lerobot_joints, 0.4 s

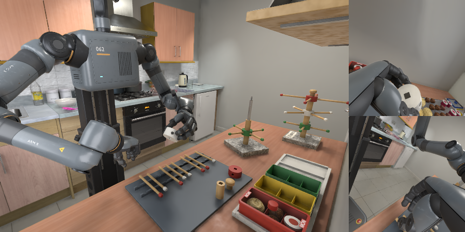R joints 16 57 -42 95 -72 72 89, 365 -134 123, -15 19 -97, -28 93 22, 22, tips 17 27 123, 25 66 125, 6 66 125, -13 41 66. L joints 3 30 -36 119 44 -25 55, 504 -33 239, -1 -93 -36, -99 5 -11, 46, tips 16 -13 123, 26 -75 125, 6 -75 125, -13 -42 56. Torso joints 832. Base. Camera 872 -457 474, -62 72 -30, 76 65 0
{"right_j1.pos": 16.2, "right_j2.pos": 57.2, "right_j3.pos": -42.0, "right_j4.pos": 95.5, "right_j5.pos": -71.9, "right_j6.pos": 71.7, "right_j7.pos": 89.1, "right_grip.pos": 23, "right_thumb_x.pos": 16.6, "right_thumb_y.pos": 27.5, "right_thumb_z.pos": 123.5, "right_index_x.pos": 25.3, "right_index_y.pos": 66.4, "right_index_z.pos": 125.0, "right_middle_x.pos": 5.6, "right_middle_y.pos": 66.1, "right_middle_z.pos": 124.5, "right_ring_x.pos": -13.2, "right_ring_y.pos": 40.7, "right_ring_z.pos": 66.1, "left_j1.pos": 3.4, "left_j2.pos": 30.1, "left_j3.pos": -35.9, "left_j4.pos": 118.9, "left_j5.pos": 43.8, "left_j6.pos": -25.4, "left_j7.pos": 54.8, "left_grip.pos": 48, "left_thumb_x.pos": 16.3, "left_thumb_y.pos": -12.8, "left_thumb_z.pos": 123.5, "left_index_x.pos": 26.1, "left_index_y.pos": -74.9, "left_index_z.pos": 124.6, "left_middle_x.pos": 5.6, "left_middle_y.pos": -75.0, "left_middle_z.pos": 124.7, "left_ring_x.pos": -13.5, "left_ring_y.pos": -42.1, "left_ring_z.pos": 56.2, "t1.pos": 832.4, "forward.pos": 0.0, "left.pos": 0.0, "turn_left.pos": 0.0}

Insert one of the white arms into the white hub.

{"right_j1.pos": 18.6, "right_j2.pos": 47.8, "right_j3.pos": -44.1, "right_j4.pos": 88.9, "right_j5.pos": -79.2, "right_j6.pos": 59.5, "right_j7.pos": 98.2, "right_grip.pos": 24, "right_thumb_x.pos": 16.6, "right_thumb_y.pos": 26.7, "right_thumb_z.pos": 123.5, "right_index_x.pos": 25.2, "right_index_y.pos": 67.0, "right_index_z.pos": 124.3, "right_middle_x.pos": 5.6, "right_middle_y.pos": 66.0, "right_middle_z.pos": 124.6, "right_ring_x.pos": -13.2, "right_ring_y.pos": 40.6, "right_ring_z.pos": 66.2, "left_j1.pos": -9.3, "left_j2.pos": 35.5, "left_j3.pos": -33.1, "left_j4.pos": 129.0, "left_j5.pos": 51.2, "left_j6.pos": -9.2, "left_j7.pos": 53.8, "left_grip.pos": 32, "left_thumb_x.pos": 21.4, "left_thumb_y.pos": -54.8, "left_thumb_z.pos": 110.7, "left_index_x.pos": 24.1, "left_index_y.pos": -52.3, "left_index_z.pos": 118.6, "left_middle_x.pos": 5.6, "left_middle_y.pos": -52.3, "left_middle_z.pos": 116.7, "left_ring_x.pos": -13.3, "left_ring_y.pos": -41.8, "left_ring_z.pos": 57.0, "t1.pos": 831.9, "forward.pos": 0.0, "left.pos": 0.0, "turn_left.pos": 0.0}
